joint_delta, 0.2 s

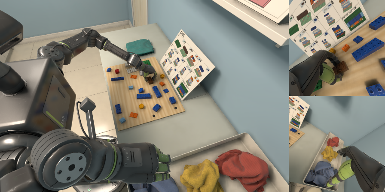R joints 3 124 27 128 -74 64 -128, 371 -261 414, 0 0 -100, 100 0 0, 96, tips 15 -12 123, 21 106 124, 4 106 125, -13 107 122, -28 104 102. L joints 58 66 -84 95 39 -45 63, 514 378 31, 0 0 -100, -98 -19 0, 34, tips 15 -22 124, 24 -71 125, 6 -71 125, -10 -40 66, -22 -39 59. Torso joints 436. Base. Camera 377 -349 820, 7 59 -80, 99 -16 -3

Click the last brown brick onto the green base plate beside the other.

L500500500500500500500492t500497500i500505500m500505500r500500500l501501500 B500500500
